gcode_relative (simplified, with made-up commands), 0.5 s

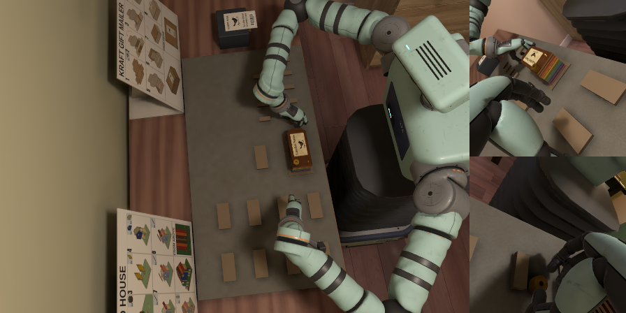R 365 -137 22, 5 -3 -100, -86 50 -6, 14, tips 14 21 91, 15 58 92, 5 36 62. L 424 202 114, 0 0 -100, 20 98 0, 71, tips 13 2 104, 18 -81 105, 3 -81 105. Base. Camera 561 431 1248, 1 -36 -93, -99 11 -5

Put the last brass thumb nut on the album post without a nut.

T1 G91 G1 X0.6 Y-0.1 Z-9.2 A0.0 B0.0 C0.0 S13.7
T2 G91 G1 X0.0 Y0.0 Z0.0 A0.0 B0.0 C0.0 S71.0
